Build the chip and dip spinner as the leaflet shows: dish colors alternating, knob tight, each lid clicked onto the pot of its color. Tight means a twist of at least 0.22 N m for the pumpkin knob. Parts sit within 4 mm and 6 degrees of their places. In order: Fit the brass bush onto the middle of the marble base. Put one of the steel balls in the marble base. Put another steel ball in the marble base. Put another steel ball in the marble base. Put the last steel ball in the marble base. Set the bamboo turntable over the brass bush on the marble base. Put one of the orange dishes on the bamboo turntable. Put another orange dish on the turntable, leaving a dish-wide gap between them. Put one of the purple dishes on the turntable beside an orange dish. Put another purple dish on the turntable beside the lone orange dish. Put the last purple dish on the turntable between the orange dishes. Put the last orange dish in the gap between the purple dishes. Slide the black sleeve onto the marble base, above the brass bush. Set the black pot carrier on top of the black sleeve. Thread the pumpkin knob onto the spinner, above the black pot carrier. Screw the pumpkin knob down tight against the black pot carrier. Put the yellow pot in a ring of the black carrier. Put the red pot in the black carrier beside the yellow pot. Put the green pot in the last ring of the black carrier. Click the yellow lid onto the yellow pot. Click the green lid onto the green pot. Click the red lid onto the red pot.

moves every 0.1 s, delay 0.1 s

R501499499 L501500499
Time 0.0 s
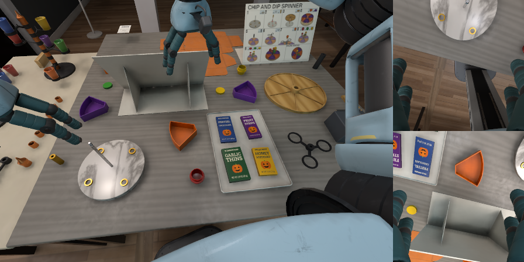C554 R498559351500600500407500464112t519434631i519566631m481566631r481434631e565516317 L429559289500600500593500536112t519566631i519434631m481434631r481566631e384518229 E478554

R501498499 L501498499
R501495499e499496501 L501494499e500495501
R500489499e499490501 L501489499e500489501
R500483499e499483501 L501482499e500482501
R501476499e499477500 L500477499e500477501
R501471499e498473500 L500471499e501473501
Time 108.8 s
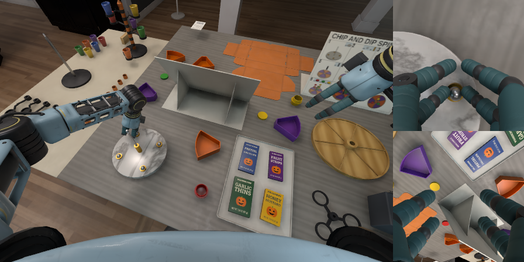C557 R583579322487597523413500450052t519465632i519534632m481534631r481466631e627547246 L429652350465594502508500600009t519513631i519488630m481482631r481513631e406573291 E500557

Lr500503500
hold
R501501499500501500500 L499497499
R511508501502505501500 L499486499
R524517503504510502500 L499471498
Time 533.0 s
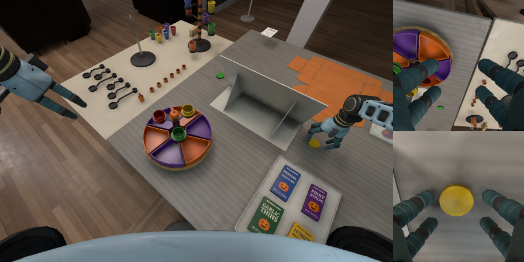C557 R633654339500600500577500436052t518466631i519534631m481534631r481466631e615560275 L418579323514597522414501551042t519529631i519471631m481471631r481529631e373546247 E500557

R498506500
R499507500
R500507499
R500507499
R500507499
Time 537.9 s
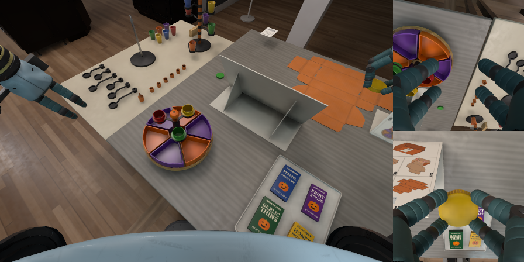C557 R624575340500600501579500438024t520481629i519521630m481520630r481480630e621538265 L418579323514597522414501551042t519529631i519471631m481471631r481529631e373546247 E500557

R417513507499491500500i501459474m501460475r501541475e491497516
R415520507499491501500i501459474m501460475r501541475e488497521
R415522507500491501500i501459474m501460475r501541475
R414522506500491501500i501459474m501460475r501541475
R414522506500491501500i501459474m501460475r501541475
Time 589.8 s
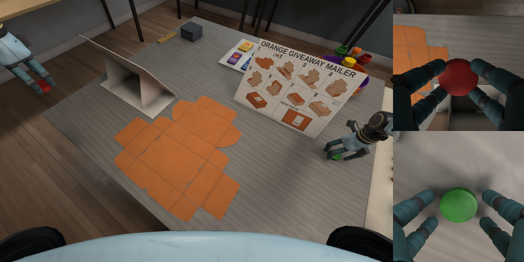C557 R649658324499600500600501491052t519466631i519534631m481534631r481466631e621560266 L389580343499600499419500558025t519520630i519479630m481479630r481520630e382547270 E500557

R501506499 Li504531485m504532483r504471486
R500504499 Li504531485m504532483r504471486
R500500499 Li504531485m504532483r504471486
Li504531485m504532483r504471486
R501500499 Li504531485m504532483r504471486
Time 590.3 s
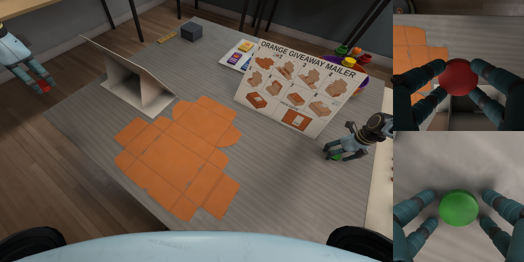C557 R649659324500600501600501491052t519466631i519534631m481534631r481466631e620562267 L389580344499600499419500558025t519520630i519479630m481479630r481520630e383547270 E500557

Li504531485m504532483r504471486
Li504531485m504532483r504471486
Li504531485m504532483r504471486
Rt500501500i500499500m500499500r500501500 Li504531485m504532483r504471486
Rt500505500i500495500m500495500r500505500 Li504531485m504532483r504471486
Li504531485m504532483r504471486
Rt500505500i500495500m500495500r500505500 Li504531485m504532483r504471486
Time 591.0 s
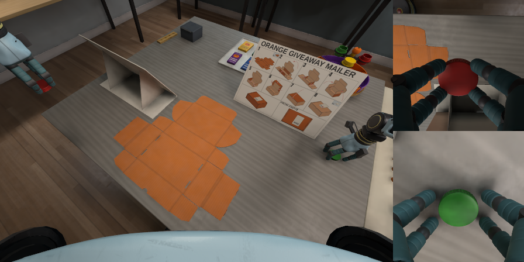C557 R649659324500600501600501491048t519468631i519532631m481532631r481468631e620562267 L389580343499600499419500558025t519520630i519479630m481479630r481520630e382547270 E500557

Rt500505500i500495500m500495500r500505500 Li504531485m504532483r504471486
Rt500505500i500495500m500495500r500506500 Li504531485m504532483r504471486
Rt500506500i500495500m500495500r500506500 Li504531485m504532483r504471486
Rt500506500i500495500m500495500r500506500 Li504531485m504532483r504471486
Rt500506500i500495500m500495500r500506500 Li504531485m504532483r504471486
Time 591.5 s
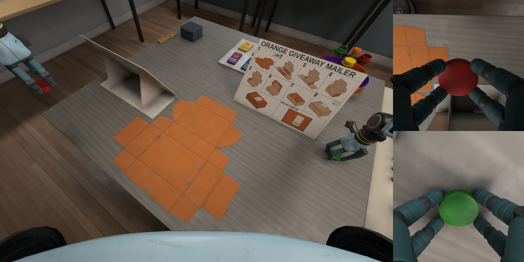C557 R649659324499600501600501491033t519476631i519525631m481526631r481475631e620562267 L389580343499600499419500558025t519520630i519479630m481479630r481520630e382547270 E500557

Rt500501500i500495500m500499500r500506500 Li504531485m504532483r504471486
Rt500502499i500498499m500498499r500502499 Li504531485m504532483r504471486
R501501498t500514495i500480493m500479493r500520492 Li504531485m504532483r504471486
Rt500526488i500464482m500463482r500536481 Li504531485m504532483r504471486
Rt500531484i500456473m500456473r500544472 Li504531485m504532483r504471486
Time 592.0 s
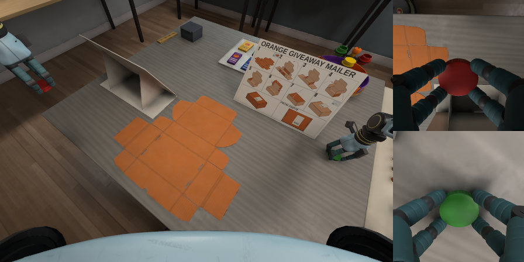C557 R649659324499600501600501491027t519479631i519522631m481523631r481479631e620562267 L389580343499600499419500558025t519520630i519479630m481479630r481520630e382547270 E500557

Rr500542473 Li504531485m504532483r504471486
Rt498527486m500457473 Li504531485m504532483r504471486
Rt498526487m500458474r500542473 Li504531485m504532483r504471486
Li504531485m504532483r504471486
Li504531485m504532483r504471486
R500491499 Li504531485m504532483r504471486
R500477499 Li504531485m504532483r504471486
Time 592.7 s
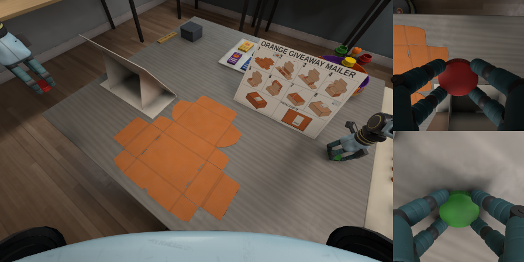C557 R649659324500600501600500491023t520482629i519521630m481522630r481480630e620561267 L389580343499600499419500558025t519520630i519479630m481479630r481520630e382547270 E500557

R490462500 Li504531485m504532483r504471486
R474454502 Li504531485m504532483r504471486
R454453504 Li504531485m504532483r505471486
R438457506 Li504531485m504532483r505471486
R428461507 Li504531485m504532483r505471486
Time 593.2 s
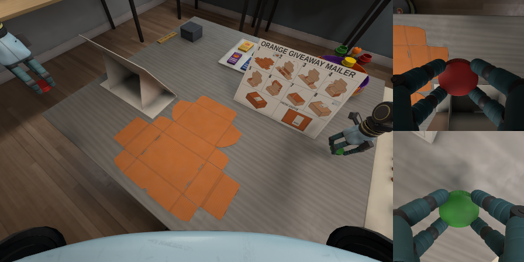C557 R640645325500600501600500491023t520482629i519521630m481522630r481480630e625554259 L389580343499600499419500558025t519520630i519479630m481479630r481520630e382547270 E500557

R423463507 Li505531485m504532483r505471486
R421464507 Li505531485m504532483r505471486
R421464507 Li505531485m504532483r505471486
R420465507e493489522 Li505531485m504532483r505471486e502501504
R420464507e489487529 Li505531485m504532483r505471486e501501504
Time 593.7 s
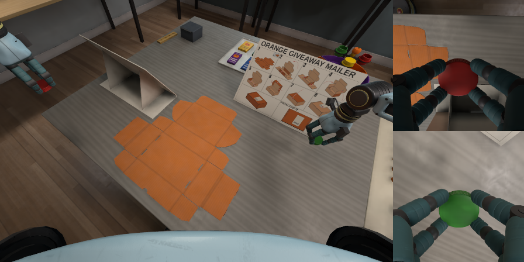C557 R610630328500600501600500491022t520482629i519521630m481522630r481480630e626550255 L389580344499600499419500558025t519520630i519479630m481479630r481520630e383547270 E500557

R420465507e486487534 Li505531485m504532483r505471486
R421465507e482486539 Li505531485m504532483r505471486
R421465507 Li505531485m505532483r505471486
R421464507t498525488i501458473m501458474r501542474 Li505531485m505532483r505471486
R420464507i501458473m501458474r501542474 Li505531485m505532482r505471486
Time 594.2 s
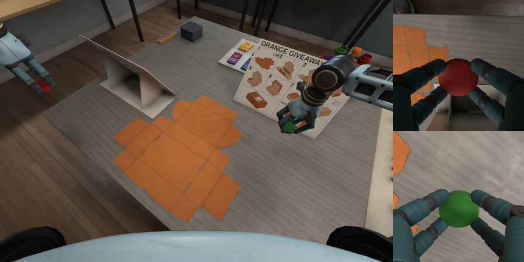C557 R579615332500600501600500491022t520482629i519521630m481522630r481480630e622545267 L389580343499600499419500558025t519520630i519479630m481479630r481520630e383548270 E500557

R420465507i501458473m501458474r501542474 Li505531485m505532482r505471486
R420465506i501458473m501458473r501542473e457482548 Li505531485m505532483r505471486
R421465506i501458473m501458473r501542473e451479546 Li505531485m505532483r505471486
R421464507i501458473m501458473r501542473 Li505531485m505532483r505471486
R422464507i501458473m501458473r501542473 Li505531485m505532483r505471486
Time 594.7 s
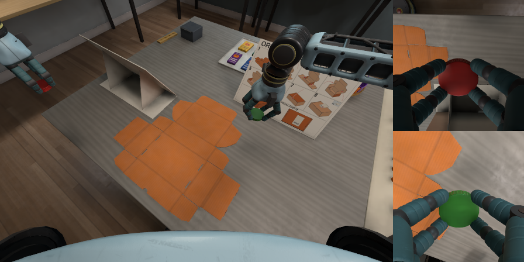C557 R547602336500600501600500491022t520482629i519521630m481522630r481480630e608538284 L389580343499600499419500558026t519520630i519479630m481479630r481520630e383548270 E500557

R422464507i501458473m501458473r501542473 Li505531485m505532483r505471486
R422465506i502458473m502458473r502542473 Li505531485m505532483r505471486
R425467506i502458473m502458473r502542473 Li505531485m505532483r505471486
R429469505i502458473m502458473r502542473e431487520 Li505531485m505532483r505471486
R437472505i502458473m502458473r502542473e436488513 Li505531485m505532483r505471486
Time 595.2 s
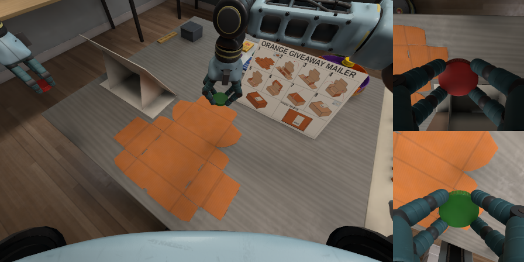C557 R516587339500600500600500491022t520482629i519521630m481522630r481480630e585531298 L390580343499600499419500558026t519520630i519479630m481479630r481520630e383548270 E500557

R446475504i502458473m502458473r502542473 Li505531485m505532483r505471486
R461482502i502458473m502458473r502542473 Li505531485m505532483r505471486
R478489501i502458473m502458473r502542473 Li505531485m505532483r505471486
Rt497525488i502458473m502458473r502542473 Li505531485m505532483r505471486
Ri502458473m502458473r502542474 Li505531485m505532483r505471486
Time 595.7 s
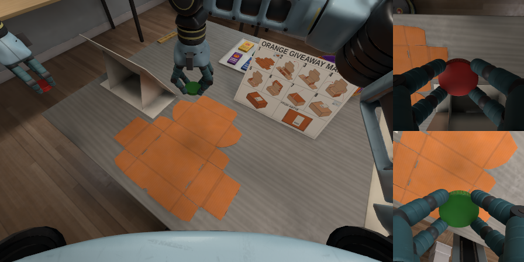C557 R498580341500600500600500491022t520482629i519521630m481522630r481480630e566528301 L390580343499600499419500558026t519520630i519479630m481479630r481520630e383548270 E500557

Ri502458473m502458473r502542474 Li505531485m505532483r505471486
Ri502458473m502457473r502542473 Li505531485m505532483r505471486
Ri502459473m502457473r502542473 Li505531485m505532483r505471486
Ri502459473m502457473r502542473 Li505531485m505532483r505471486 B500502499
Ri502459473m502457473r502542474 Li505531485m505532483r505471486 B500504498
Ri502459473m502457472r502542473 Li505531485m505532483r505471486 B500507497
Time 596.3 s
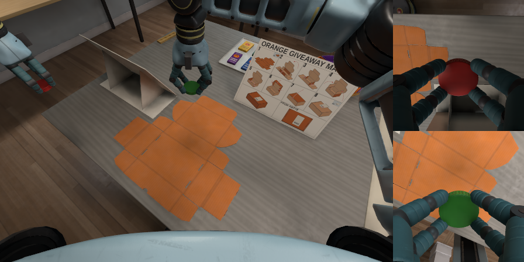C557 R497579341499600500600501491022t519482629i519521630m481522630r481480630e565528301 L390580343499600499419500558026t519520630i519479630m481479630r481520630e383548270 E500557

Ri502459473m502457472r502542473 Li505531485m505532483r505471486 B499510496
R501500498t498525488i502459473m502457472r502542473 Li505531485m505532483r505471486 B499513494
Ri502459473m502457472r502542473 Li505531485m505532483r505471486 B499516493
Ri502459473m502457472r502542473 Li505531485m505532483r505471486 B500518492
Ri502459473m502457472r502542473 Li505531485m505532483r505471486 B499521491
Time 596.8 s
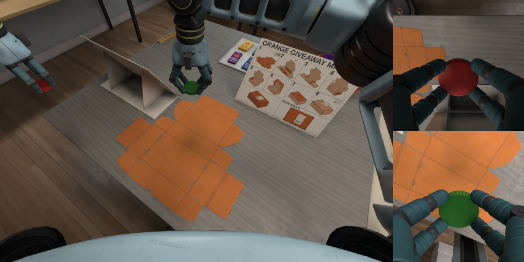C557 R497579341499600500600501491022t520482629i519520630m481522630r481479630e565528301 L390580343499600499419500558026t519520630i519479630m481479630r481520630e383548270 E500557

Rt498525489i502459473m502457473r502542473 Li505531485m505532483r505471486 B499524489
Ri502459473m502457473r502542473 Li505531485m505532483r505471486 B499527488
Ri502459473m502457472r502542473 Li505531485m505532483r505471486 B499529487
Ri502459473m502457472r502542473 Li505531485m505532483r505471486 B499532486
Ri502459473m502457472r502542473 Li505531485m505532483r505471486 B499535484
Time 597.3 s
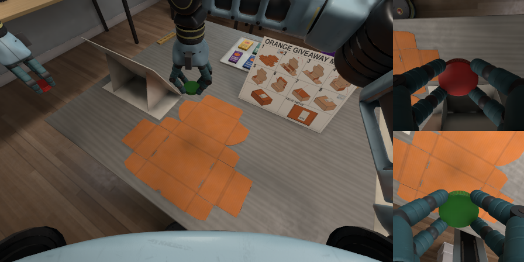C557 R497579341499600501600501491023t520482630i519520630m481522630r481479630e565528301 L389580343499600499419500558026t519520630i519479630m481479630r481520630e383548270 E500557

Ri502459473m502457472r502542473 Li505531485m505532483r505471486 B499537483
Ri502459473m502457472r502542473 Li505531485m505532483r505471486 B498539483
Ri502459473m502457472r502542473 Li505531485m505532483r505471486 B498541482
Ri502459473m502457472r503542473 Li505531485m505532482r505471486 B498544480
Ri503459473m502457472r503542473 Li505531485m505532482r505471486 B499547479
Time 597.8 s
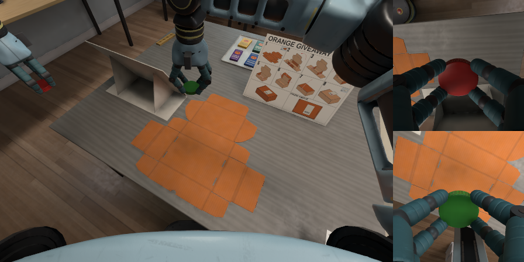C557 R497579342499600501600501491023t520482630i519520630m481522630r481479630e563528303 L389579344499600499419500558026t519520630i519479630m481479630r481520630e382548272 E500557

Ri503459473m503457472r503542473 Li505531485m505532483r505471486 B499549478
Ri503459473m503457472r503542473 Li505531485m505532483r506471486 B499550478
Ri503459473m503457472r503542473 Li505531485m505532483r506471486 B498552477
Ri503459473m503457472r503542473 Li505531485m505532483r506471486 B498554476
Ri503459473m503457472r503542473 Li506531485m505532483r506471486 B498556475
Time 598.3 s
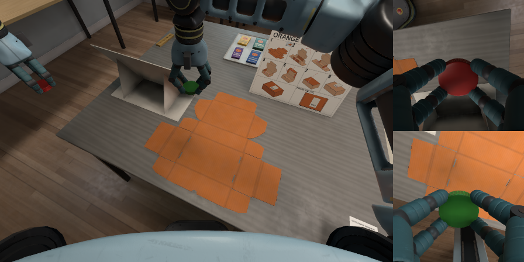C557 R497580342499600500600501491023t520482630i519520630m481522630r481479630e563528302 L389580344499600499419500558026t519520630i519479630m481479630r481520630e382548272 E500557

Ri503459473m503457472r503542473 Li506531485m505532482r506471486 B499558474
Ri503459473m503457472r503542473 Li506531485m505532482r506471486 B499560473
Ri503459473m503457472r503542473 Li506531485m505532483r506471486 B498561473
Ri503459473m503457472r503542473 Li506531485m505532483r506471486 B498562472
Ri503459473m503457472r503542473 Li506531485m505532483r506471486 B498563472
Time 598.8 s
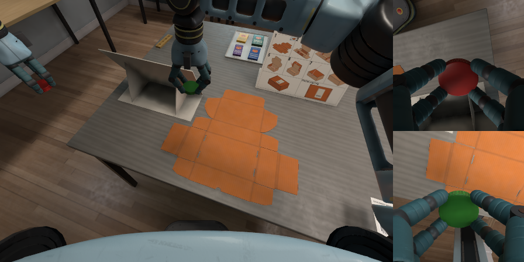C557 R497580342499600500600501491023t520482630i519520630m481522630r481479630e563528302 L389580344499600499419500558026t519520630i519479630m481479630r481520630e383548272 E500557

Ri503459473m503457472r503542473 Li506531485m505532482r506471486 B499565471
Ri503459473m503457472r503542473 Li506531485m505532482r506471486 B498566471
Ri503459473m503457472r503542473 Li506531485m505532483r506471486 B498567470
Ri503459473m503457472r503542473 Li506531485m505532483r506471486 B498567470
Ri503459473m503457472r503542473 Li506531485m506532483r506471486 B499568469
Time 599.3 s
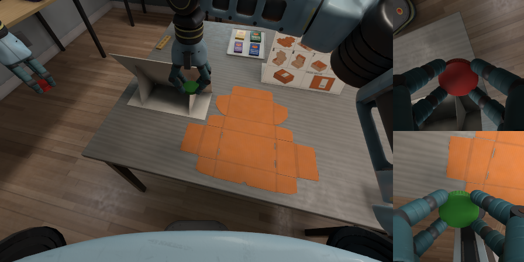C557 R497580342499600500600501491023t520482630i519520630m481522630r481479630e563528302 L389580344499600499419500558026t519521630i519479630m481479630r481520630e383548272 E500557

Ri503459473m503457472r503542473 Li506531485m506532482r506471486 B499569469
Ri503459473m503457472r503542473 Li506531485m506532482r506471486 B499570469
Ri503459473m503457472r503542473 Li506531485m506532483r506471486 B498570469
Ri503459473m503457472r503542473 Li506531485m506532483r506471486 B498570469
Ri503459473m503457472r503542473 Li506531485m506532483r506471486 B498570469
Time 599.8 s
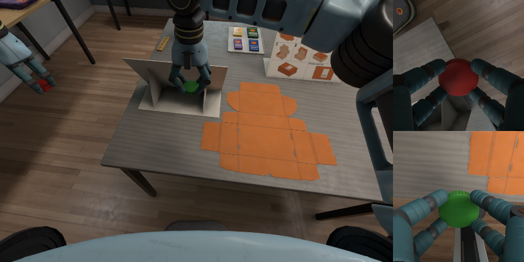C557 R497580342499600500600501491023t520482630i519520630m481522630r481479630e563528302 L389580344499600499419500558026t519521630i519479630m481479630r481520630e383548272 E500557

Ri503459473m503457472r503542473 Li506531485m506532482r506471486 B499570469
Ri503459473m503457472r503542473 Li506531485m506532482r506471486 B499569469
Ri503459473m503457472r503542473 Li506531485m506532482r506471486 B498569469
Ri503459473m503457472r503542473 Li506531485m506532483r506471486 B498569469
Ri503459473m503457472r503542473 Li506531485m506532483r506471486 B498569469
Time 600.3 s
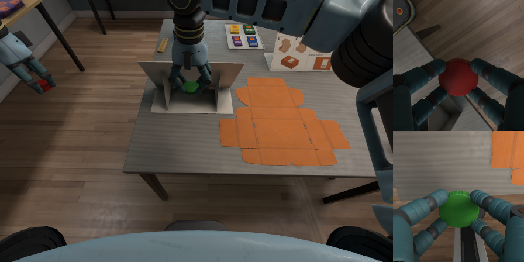C557 R497580342499600500600501491023t520482630i519520630m481522630r481479630e563528302 L389580344499600499419500558026t519521630i519479630m481479630r481520630e383548272 E500557

Ri503459473m503457472r503542473 Li506531485m506532483r506471486 B499568470
Ri503459473m503457472r503542473 Lt498481493i506531485m506532482r506471486 B498567470
Ri503459473m503457472r503542473 Li506531485m506532482r506471486 B498567470
Ri503459473m503457472r503542473 Li506531485m506532482r506471486 B498566471
Ri503459473m503457472r503542473 Li506531485m506532483r506471486 B499565471
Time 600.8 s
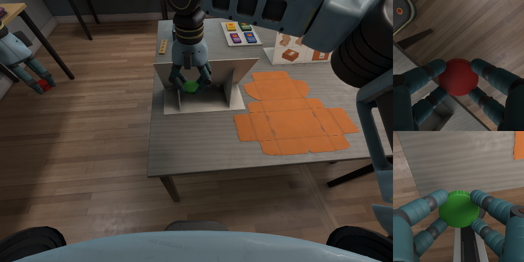C557 R497580342499600500600501491023t520482630i519520630m481522630r481479630e564528302 L389580344499600499419500558026t519521630i519479630m481479630r481520630e383548272 E500557

Ri503459473m503457472r503542473 Li506531485m506532483r506471486 B499563472
Ri503459473m503457471r503542473 Li506531485m506532483r506471486 B499562472
Ri503459473m503457471r503542473 Li506531485m506532483r506471486 B498560473
Ri503459473m503457472r504542473 Li506531485m506532483r506471486 B498559474
Ri503459473m503457472r504542473 Li506531485m506532483r506471486 B498558475
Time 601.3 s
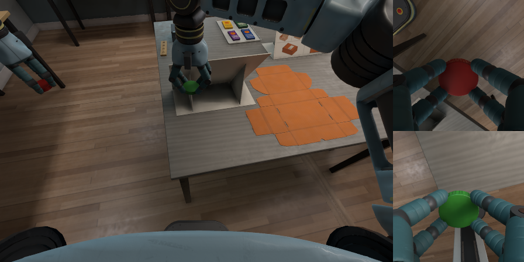C557 R497580342499600500600501491023t520482630i519520630m481522630r481479630e564528302 L389580344499600499419500558026t519521630i519479630m481479630r481520630e383548272 E500557

Ri504459473m503457472r504542473 Li506531485m506532483r506471486 B499556475
Rt497525489i504459473m503457472r504542473 Li506531485m506532483r506471486 B499554475
Ri504459473m504457472r504542473 Li506531485m506532483r506471486 B498552476
Ri504459473m504457472r504542473 Li506531485m506532483r506471486 B498550478
Ri504459473m504457471r504542473 Li506531485m506532483r506471486 B498548479
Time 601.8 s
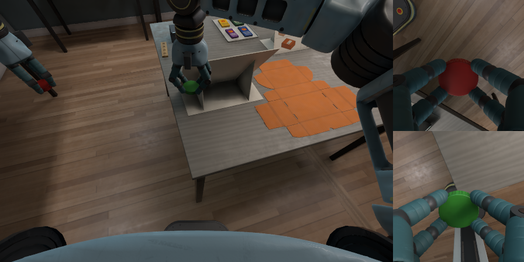C557 R497580342499600500600501491023t519481630i519520630m481522630r481479630e564528302 L389580344500600499419500558026t519521630i519479630m481479630r481520630e383548272 E500557

Ri504459474m504457472r504542473 Li506531485m506532483r506471486 B499546480
Ri504459474m504457472r504542473 Li506531485m506532483r506471486 B499544480
Ri504459474m504457472r504542473 Li506531485m506532483r506471486 B499541481
Ri504459473m504457471r504542472 Li506531485m506532483r506471486 B498539482
Ri504459473m504457471r504542472 Li506531485m506532483r506471486 B498537484
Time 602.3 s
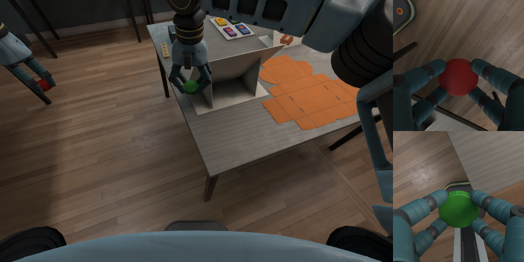C557 R497580342499600500600501491023t519481630i519520630m481522630r481479630e564528302 L389580344500600499419500558026t519521630i519479630m481479630r481520630e383548272 E500557

Ri504459474m504457472r504542473 Li506531485m506532483r506471486 B499534485
Ri504459474m504457472r504542473 Li506531485m506532483r506471486 B499531486
Ri504459474m504457472r504542473 Li506531485m506532483r506471486 B499529487
Ri504459473m504457471r504543472 Li506531485m506532483r506471486 B499527488
Ri504459473m504457471r504543472 Li506531485m506532483r506471486 B499524490
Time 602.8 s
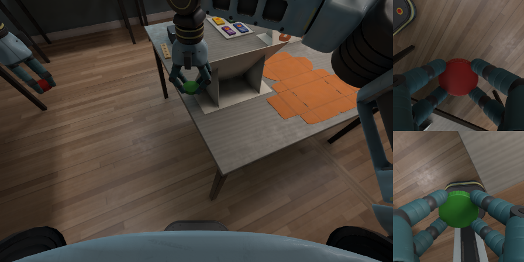C557 R497580342499600500600501491023t519481630i519520630m481522630r481479630e564528302 L389580344499600499419500558026t519521630i519479630m481479630r481520630e383548272 E500557

Ri504459473m504457471r504542472 Li506531485m506532483r506471486 B499521491
Ri504459474m504457472r504542473 Li506531485m506532483r506471486 B499518492
Ri504459474m504457472r504542473 Li506531485m506532483r506471486 B499515493
Ri504459474m504457472r504543473 Li506531485m506532483r506471486 B499512494
Ri504459473m504457471r504543472 Li506531485m506532483r506471486 B500509496
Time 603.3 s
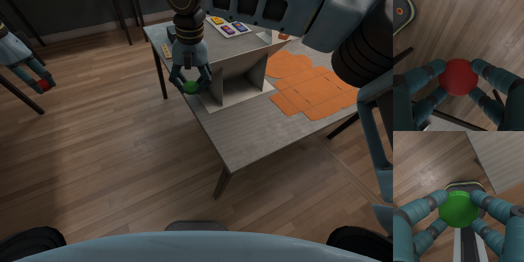C557 R497580342499600500600501491023t519481630i519520630m481522630r481479630e564528302 L389580344500600499419500558026t519521630i519479630m481479630r481520630e383548272 E500557

Ri504459473m504457471r504543472 Li506531485m506532483r506471486 B500507497
Ri504459473m504457471r504543472 Li506531485m506532483r506471486
Ri504460473m504457471r504543472 Li506531485m506532483r506471486
Ri504460473m504457471r504543472 Li506531485m506532483r506471486
Ri504460473m504457471r504543472 Li506531485m506532483r506471486
